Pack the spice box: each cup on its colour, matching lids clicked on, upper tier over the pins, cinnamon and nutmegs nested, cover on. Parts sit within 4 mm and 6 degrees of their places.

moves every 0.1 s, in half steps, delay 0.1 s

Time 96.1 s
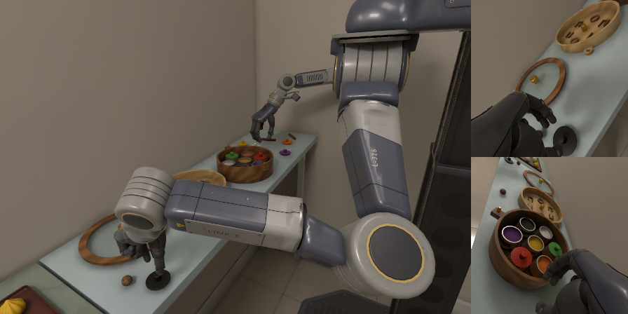C523 R532589502499600500410499457032t515523624i524571625m506570625r490541566l479539559e629531525 L458598348500600500559500419032t515477625i523430626m507430625r490460566l479461559e544562309

R595524540499520498500e598508461
R583534535499516498500e582514459
R555540523e549518469
R529538511502504499500
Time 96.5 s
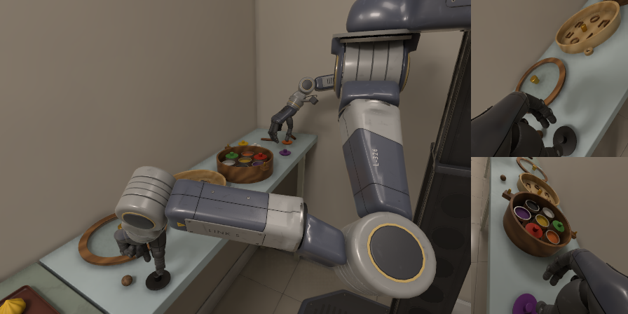C523 R551595510499600500405499470032t515523624i524571625m506570625r490541566l479539559e650533517 L458598348500600500559500419032t515477625i523430626m507430625r490460566l479461559e544562309

R512522505
hold
L502500499
hold
R502504499t500504500i500497500m500495500
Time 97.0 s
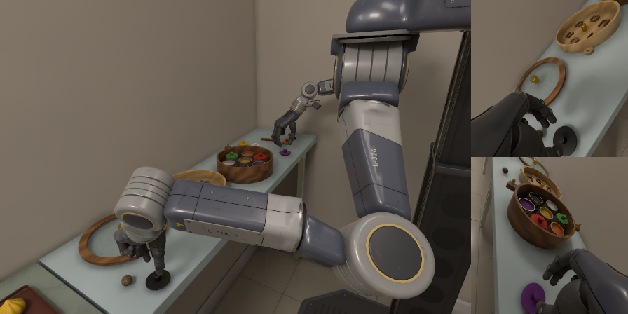C523 R553599511499600500404499471032t515523624i524571625m506570625r490541566l479539559e654536514 L457598348500600500559500419032t515477625i523430626m507430625r490460566l479461559e544562309

R503516501
R503526501t500504501i500497501m500495500
R503530501t500504501i500497501m500495500
R502528499t500504500i500496500m500495500
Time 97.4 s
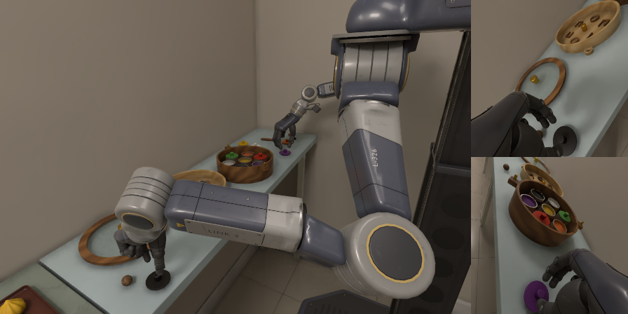C523 R553603511499600500404499471024t515527625i524568626m506565625r490541566l479539559e653538514 L458598348500600500559500419032t515477625i523430626m507430625r490460566l479461559e544562309

R502518499t500506500i500494500m500495500
R502508499500498500500t500506500i500494500m500495500
Rt500506500i500494500m500495500
R502504499t500501500i500494500m500495500
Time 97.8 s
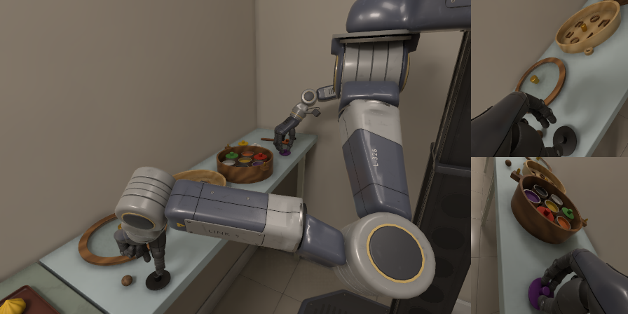C523 R553606511499600500405499470012t515532625i524561626m506558626r490541566l479539559e653540513 L458598348500600500559500419032t515477625i523430626m507430625r490460566l479461559e544562309

Rt500500499i500494500m500494500
Rt500505499i500498499m500498499
Rt501514496i499496498m500496497r500500499l500500499
Rt502523493i498493497m500494496r500500497l500500497
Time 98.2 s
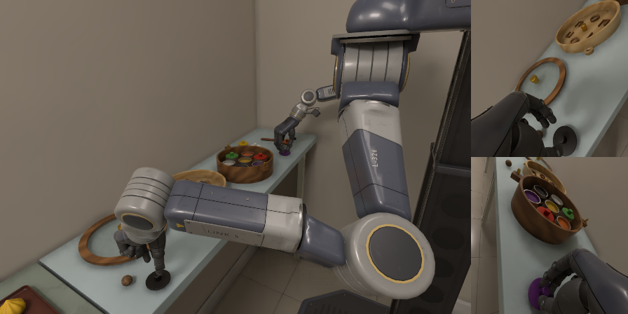C523 R553606511499600500405500470008t515533625i524557626m506555626r490541566l479539559e653540513 L457598348500600500559500419032t515477625i523430626m507430625r490460566l479461559e544562309

Rt502525491i498490496m500491495
Rt502523491r500500497l501501497
Ri498488496m499490495r500500497
Rl501501498
